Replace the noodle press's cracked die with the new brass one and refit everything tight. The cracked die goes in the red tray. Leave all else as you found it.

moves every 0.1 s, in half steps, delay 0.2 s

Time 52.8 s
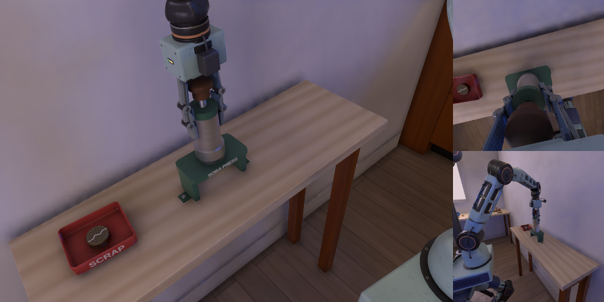C542 R483606390500600501578499562052e564521360

R504494502
hold
hold
hold
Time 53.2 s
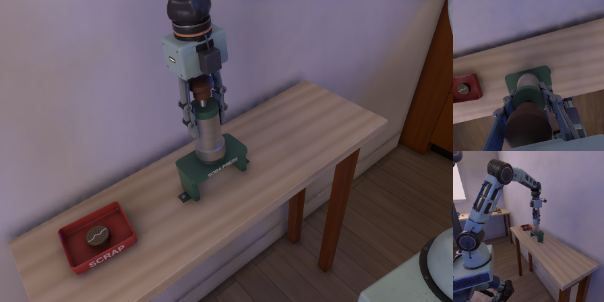C542 R483606391500600500578500562052e564521360

R500498500
R500500500
R500504500
R500506500
R501508498
R501508498
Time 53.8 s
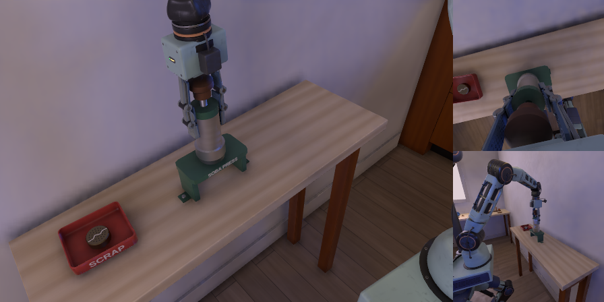C542 R483606391500600500578500562052e564521360

hold
hold
R498506499500530500500
R498506499500562500500
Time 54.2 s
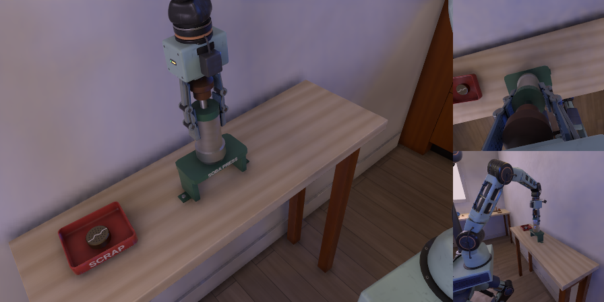C542 R483607391500600500578500562052e564521361

R498506499500586500500
R498506499500602500500
R500506500500608500500
R500506500500610500500
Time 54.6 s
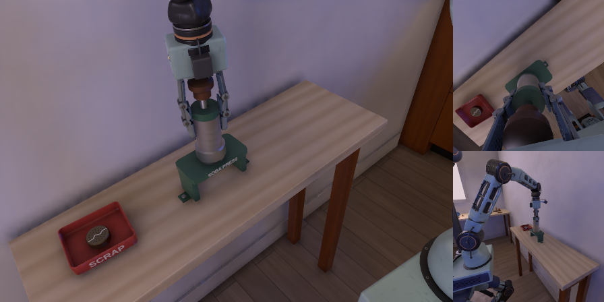C542 R483607391500600500599500517052e563520358

R501506498500610500500
R501506498500610500500
R501504498500610500500
R501504498500610500500
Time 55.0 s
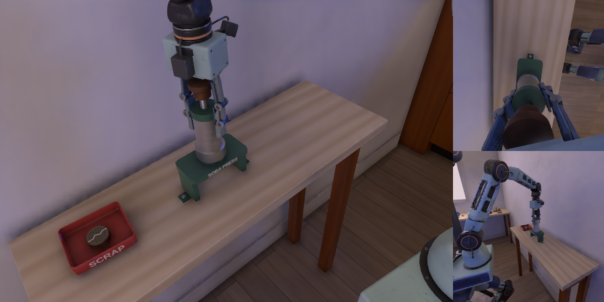C542 R483607391500600500579500439052e561519354

R501504498500610500500
R501504498500610500500
R501504498500612500500
R501504498500610500500
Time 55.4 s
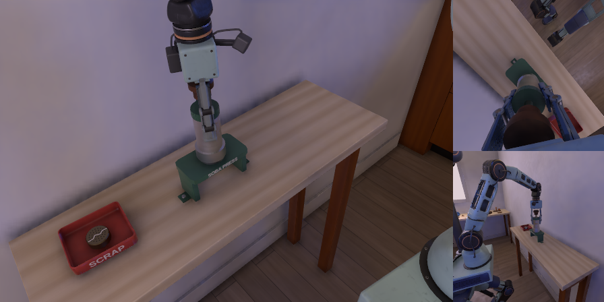C542 R483607391500600500508500400052e559518350

R501504498500610500500
R501504498500612500500
R501502498500612500500
R499502497500608500500
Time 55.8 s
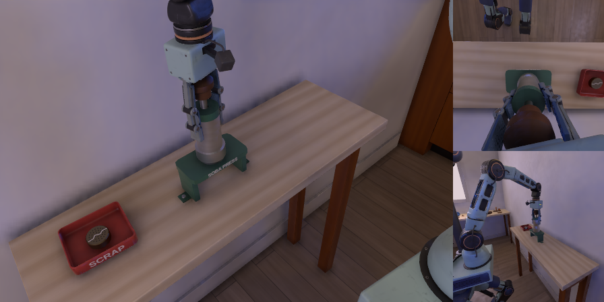C542 R483607391500600500432500427052e557517347

R499502497500608500500
R499502497500610500500
R499502497500608500500
R499502497500608500500
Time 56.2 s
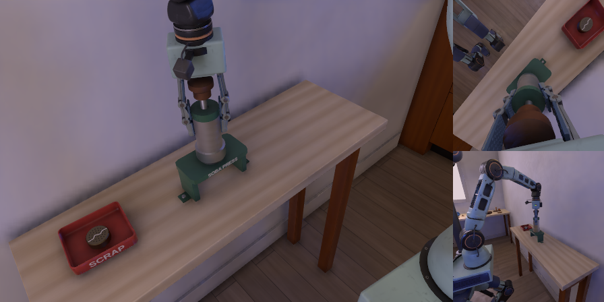C542 R483607391500600500400500502052e555517344

R499502497500610500500
R499502497500608500500
R499500497500608500500
R499500497500610500500
